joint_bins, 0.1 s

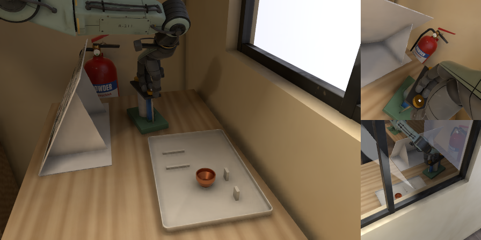R joints -5 50 36 36 -93 -101, 697 175 951, 0 0 -100, -27 96 0, 38, tips 19 28 148, 31 85 150, 8 84 150, -13 48 80. Torso joints 763. Camera 590 -630 1289, 21 85 -49, 97 -24 0

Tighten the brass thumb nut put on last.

128 128 128 128 128 128 64 128 129 128 128 127 128 128 127 128 128 128 128 128
